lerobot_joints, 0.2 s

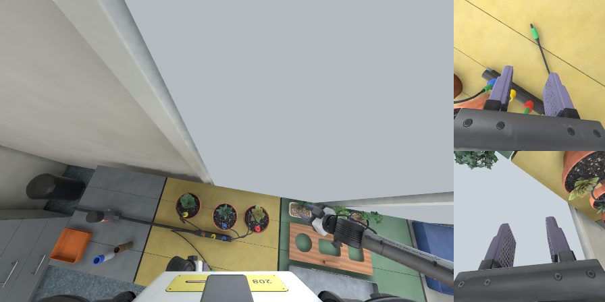R joints -39 81 -27 129 14 -29 34, 203 -357 301, 32 27 -91, -64 77 0, 44. L joints -52 13 -21 113 17 -68 23, -41 125 167, -26 -33 -91, -16 94 -29, 44. Torso joints 719. Base. Head 0 69. Camera 216 0 1023, 36 0 -93, 0 -100 0
{"right_j1.pos": -38.6, "right_j2.pos": 80.9, "right_j3.pos": -27.0, "right_j4.pos": 129.1, "right_j5.pos": 13.6, "right_j6.pos": -29.0, "right_j7.pos": 34.0, "right_grip.pos": 47, "left_j1.pos": -52.2, "left_j2.pos": 13.4, "left_j3.pos": -20.5, "left_j4.pos": 113.5, "left_j5.pos": 16.8, "left_j6.pos": -68.0, "left_j7.pos": 23.1, "left_grip.pos": 47, "t1.pos": 719.5, "forward.pos": 0.0, "left.pos": 0.0, "turn_left.pos": 0.0, "pan.pos": -0.1, "tilt.pos": 68.7}

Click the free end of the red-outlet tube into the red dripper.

{"right_j1.pos": -38.5, "right_j2.pos": 80.8, "right_j3.pos": -27.1, "right_j4.pos": 129.1, "right_j5.pos": 13.7, "right_j6.pos": -29.0, "right_j7.pos": 33.9, "right_grip.pos": 47, "left_j1.pos": -51.9, "left_j2.pos": 10.6, "left_j3.pos": -19.1, "left_j4.pos": 111.7, "left_j5.pos": 19.5, "left_j6.pos": -73.3, "left_j7.pos": 27.0, "left_grip.pos": 47, "t1.pos": 719.8, "forward.pos": 0.0, "left.pos": 0.1, "turn_left.pos": 0.0, "pan.pos": -0.1, "tilt.pos": 68.7}
